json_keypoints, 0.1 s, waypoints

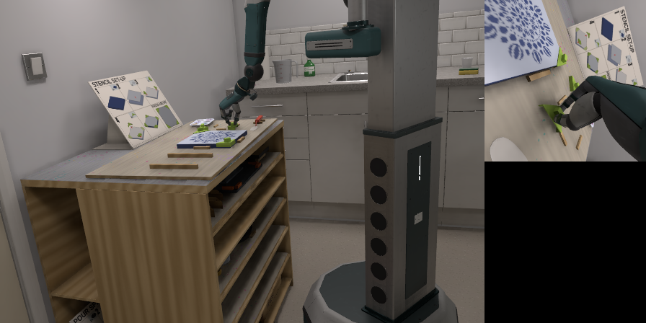R 550 212 893, 26 -24 -94, 65 76 -2, 2, tips 15 33 124, 17 55 126, 6 44 71. Base. Camera -869 1216 1227, 77 -57 -28, -61 -79 -9
{"arm": {"points": [519.7, 240.7, 1005.0, 543.3, 203.3, 892.8, 557.6, 220.1, 892.4], "thumb": [15.2, 32.6, 124.4], "index": [16.6, 55.4, 125.9], "middle": [6.1, 44.0, 71.5]}, "base": [0.0, 0.0, 0.000]}

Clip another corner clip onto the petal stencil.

{"arm": {"points": [519.8, 240.3, 1004.8, 543.9, 204.1, 892.5, 556.8, 219.4, 892.2], "thumb": [16.0, 41.4, 122.1], "index": [17.9, 47.9, 123.0], "middle": [6.1, 44.1, 66.9]}, "base": [-0.1, 0.0, 0.000]}
